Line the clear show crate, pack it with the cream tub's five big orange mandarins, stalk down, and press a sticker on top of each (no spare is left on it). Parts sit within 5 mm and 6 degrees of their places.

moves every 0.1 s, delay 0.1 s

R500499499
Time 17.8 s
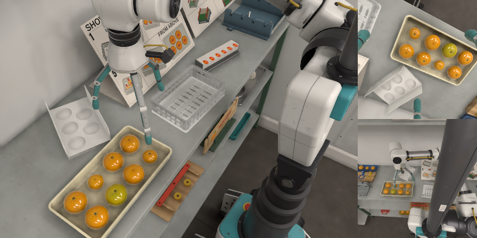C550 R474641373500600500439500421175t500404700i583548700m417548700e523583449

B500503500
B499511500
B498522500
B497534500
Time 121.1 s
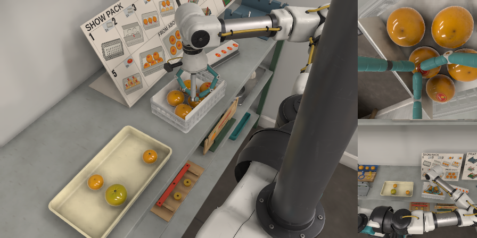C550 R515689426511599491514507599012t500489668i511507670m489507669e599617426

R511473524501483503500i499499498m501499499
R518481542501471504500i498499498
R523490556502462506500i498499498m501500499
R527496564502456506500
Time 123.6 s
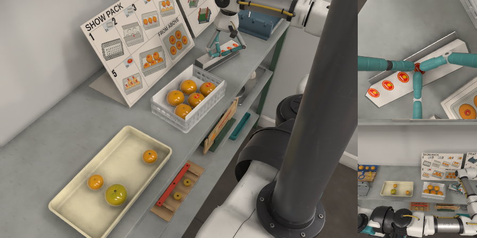C550 R538693485494600502406494533009t500489668i509505668m491506668e610617420

R500503499t500505500i495497500m505497500
R499502499t500505500m504497500
Rt500505500i496498501m504497501
R498501500t500502499i498499499m502499499
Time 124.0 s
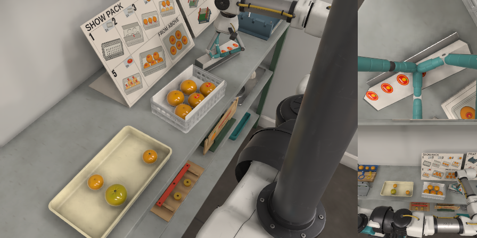C550 R538693485494600502406493533000t500493668i506503667m494503667e610617420

Rt500505497i494497497m506497497
Rt500508494i490495494m509495494
R499499499i490495494m510495494
R499495499t500509495m509495495
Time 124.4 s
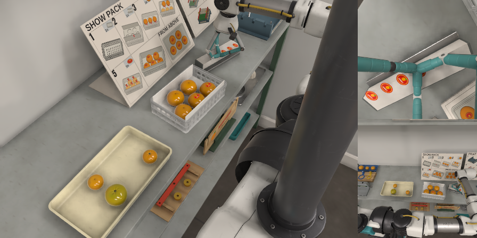C550 R538694485494600502406494533000t500494667i505502667m496502666e609617420

R499485498
R497476495500502500500
R491472481500510499500t500507496
R484476465499518498500
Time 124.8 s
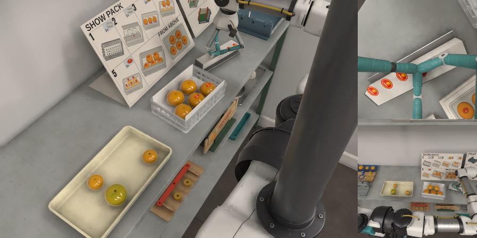C550 R537690485494600502406493534000t500495666i505502667m496503666e609616420

R475483447499528496500
R469488437498534495500
R466492430498538494500
R465494428498539494500
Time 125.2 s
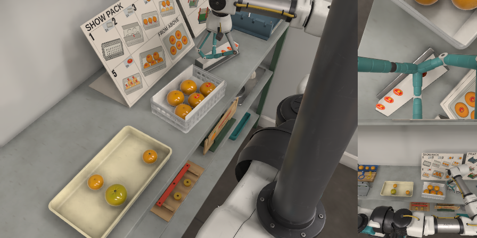C550 R530684469499600503420497560000t500495666i505502667m496503666e610616419

R465495427498540495500e483500511
R465495427497540495500e478500513
R465494427497541495500t500505497i493496496m507496496e475499514
R465494427497541495500t500502499i497499499m502498499e468497516
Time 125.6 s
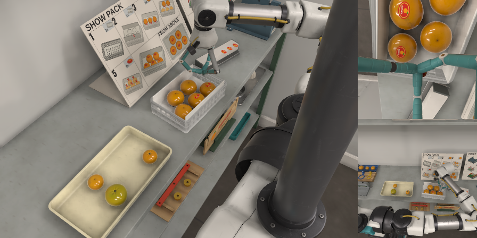C550 R519683447505600500453503588000t500495666i505502667m496503666e605616422

R465494428498541494500t500501499m502499499e466498516
R467494430498539494500m502499499
R472495439498534495500i497499499
R478497452498527497500t500502499
